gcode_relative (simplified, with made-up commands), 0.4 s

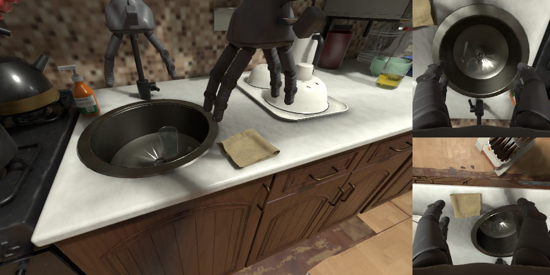R 472 90 1045, 0 0 -100, -75 66 0, 126, tips 18 -74 147, 18 74 147, -18 74 147, -18 -74 147. L 511 365 1046, 0 -1 -100, -71 70 0, 126, tips 18 74 147, 18 -74 147, -18 -74 147, -18 74 147. Camera 169 36 1183, 74 34 -59, 42 -91 0

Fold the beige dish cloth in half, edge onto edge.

M2
